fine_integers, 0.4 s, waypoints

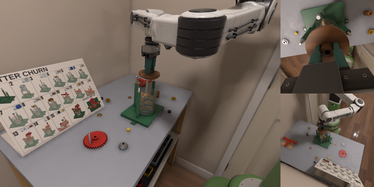R 669 122 253, 0 0 -100, 1 -100 0, 31. Base. Camera 359 724 472, 45 -76 -46, -84 -53 6
66884,12235,25348,31368,228,-13,3074,0,0,0

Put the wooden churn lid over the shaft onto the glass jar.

67062,13088,24914,31478,226,-31,26,16,-58,-1
